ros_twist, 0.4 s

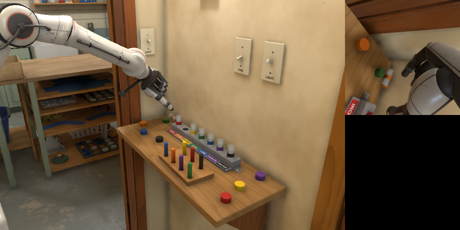R 876 163 108, 60 -28 -75, 34 94 -7, 52, tips 21 16 177, 21 117 178, 9 62 106, -14 57 94, -31 55 84. Camera 161 -786 528, 58 73 -37, 78 -62 -1

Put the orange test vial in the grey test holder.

twist: {linear: {x: 0.071, y: 0.083, z: -0.078}, angular: {x: 0.08, y: -0.17, z: 0.42}}
gripper: {position: 0.052}
thumb: {thumb_x: 0.000, thumb_y: 0.000, thumb_z: 0.000}
index: {index_x: 0.000, index_y: 0.000, index_z: 0.000}
middle: {middle_x: 0.000, middle_y: 0.000, middle_z: 0.000}
ring: {ring_x: 0.000, ring_y: 0.000, ring_z: 0.000}
little: {little_x: 0.000, little_y: 0.000, little_z: 0.000}
